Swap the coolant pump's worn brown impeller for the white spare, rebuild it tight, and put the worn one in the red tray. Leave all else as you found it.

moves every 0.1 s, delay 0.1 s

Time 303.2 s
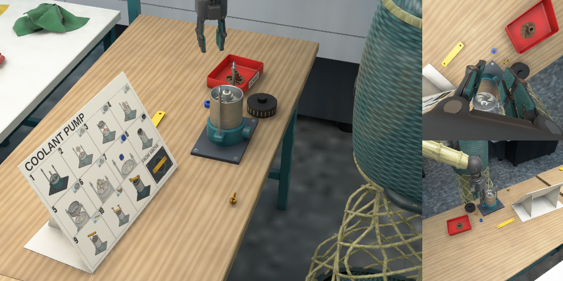C538 R500725660500600499598500521039e586621729

R498549504e482518501
R500551501e480519500
R500550500e480520499
R500549500e481521499
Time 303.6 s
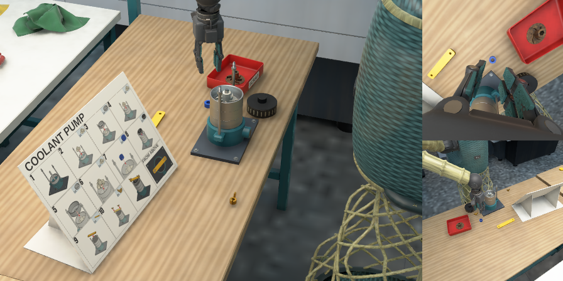C538 R499746663501600500598499521039e578630729

R500541500e484519499
R501529500
R501517499
R500506499
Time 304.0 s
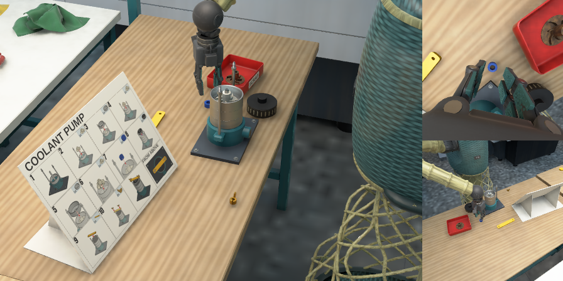C538 R499762663501600500598499521039e573636728

R500501499
R500500499500501500500
hold
hold
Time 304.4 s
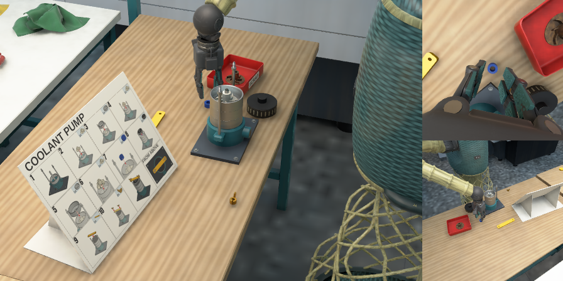C538 R499763663500600500598500520039e572636728

R500509499
R500519500
R500524500e491513500
R500521500e493513501
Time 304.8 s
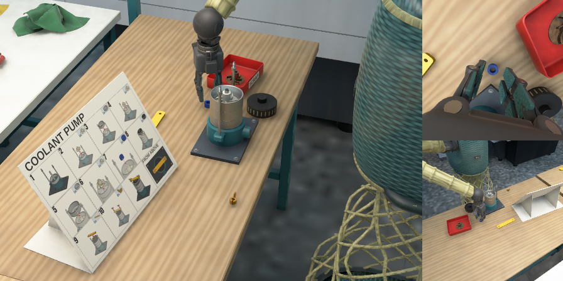C538 R499769663501600500598499520039e569639728

R500514500
R500508500
hold
hold
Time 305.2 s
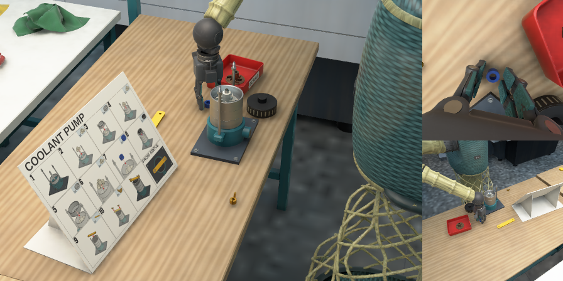C538 R499775663501600500598500520039e567642727

R500499499500500500461
hold
hold
hold
hold
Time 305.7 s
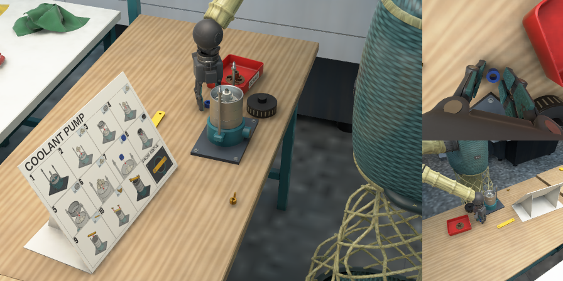C538 R499774663500600500598500520039e567642727

hold
hold
hold
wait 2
R501488500
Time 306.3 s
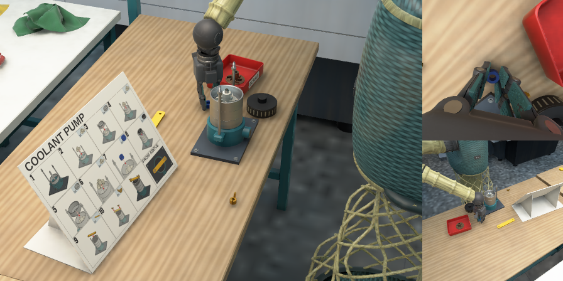C538 R499774663500600500598500520020e567642727

R500474500
R500460499e518483505
R500452499500500500500
R501449499
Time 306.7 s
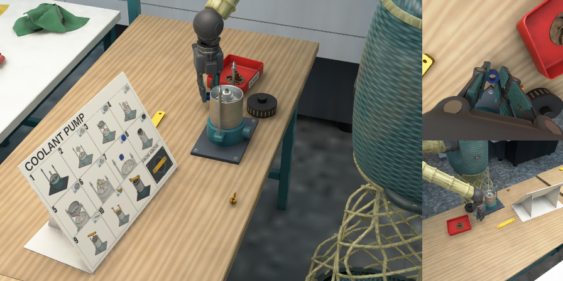C538 R499762663500600500598500520020e574634729

R500447498e521476501
R500446497e521479501
R500447497e520479500
R501448495e518478498
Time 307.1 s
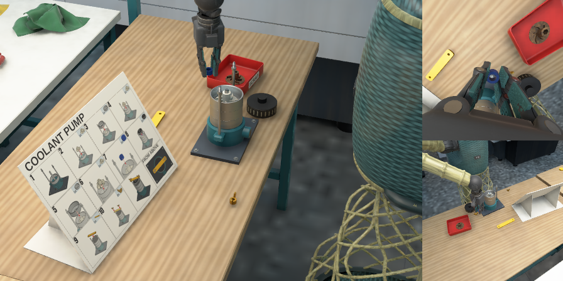C538 R499739662499600500598501520020e584624729

R503449490e515478495
R506456478e507478491
R510465465e499478487
R513480456e490480483
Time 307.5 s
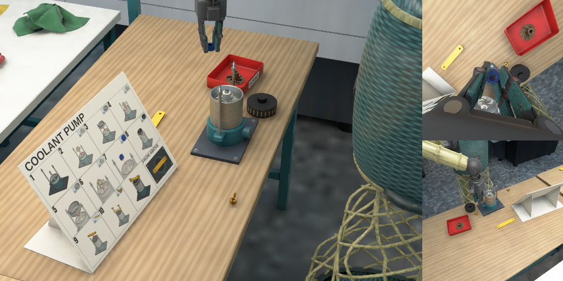C538 R502718656500600500598500520020e588614725

R514491451e484483480
R515497450e480485478
R515500450
R514505456
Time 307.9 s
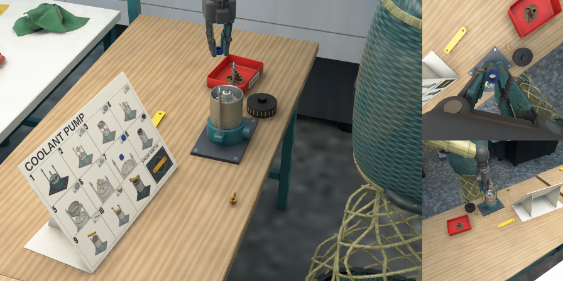C538 R508714635500600501598500520020e579607715

R511511465
R506525480e480505490
R502536493e479514496
R501535499e483514499
